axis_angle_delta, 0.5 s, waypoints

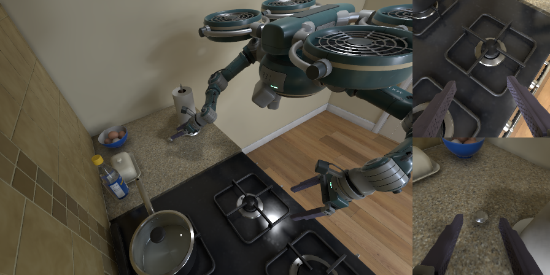R 490 -246 71, 54 -62 -58, -76 -65 -1, 56. L 352 350 136, 37 -46 -81, -75 -66 3, 80. Camera 681 495 685, -32 -67 -67, -85 51 -10

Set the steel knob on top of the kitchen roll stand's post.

right position: 3.2 -3.6 -5.5; rotation: -0.77 -0.63 -0.08 0.5
left position: 0.0 0.0 -0.1
